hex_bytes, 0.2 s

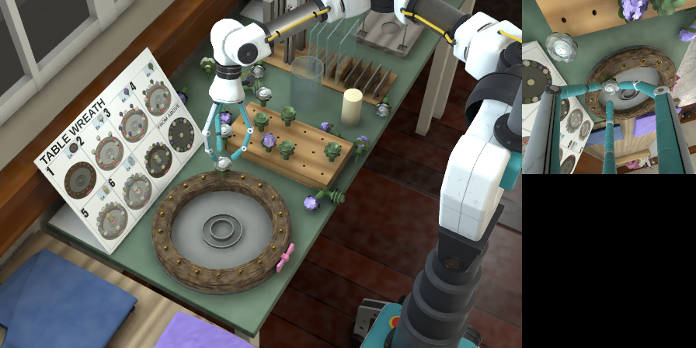R -102 1335 1119, -9 91 -39, 33 -34 -88, 40, tips 0 -24 198, 23 15 199, -23 15 199. Base. Camera 2229, 0 78 62, 100 1 0

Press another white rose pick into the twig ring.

8556AD5FB84083D82BBBB8007B28108268058017D980C800800800800
